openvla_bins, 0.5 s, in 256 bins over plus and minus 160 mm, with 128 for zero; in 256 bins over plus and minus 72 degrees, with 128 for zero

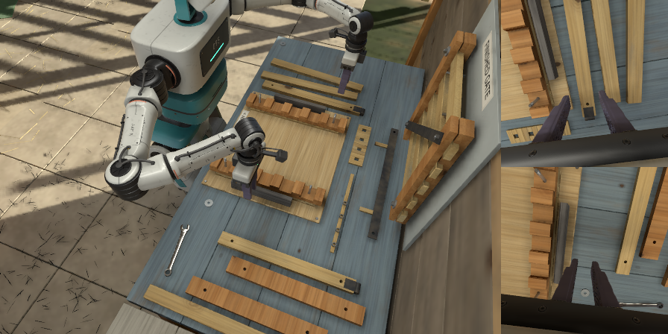R -2 71 1051, 0 59 81, -37 75 -54, 26. L 358 -315 1346, 0 58 81, 39 -75 54, 56. Base. Camera 1023, 0 -58 -81

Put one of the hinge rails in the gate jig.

128 128 128 128 128 128 53 112 133 148 128 129 129 107 128 128 128
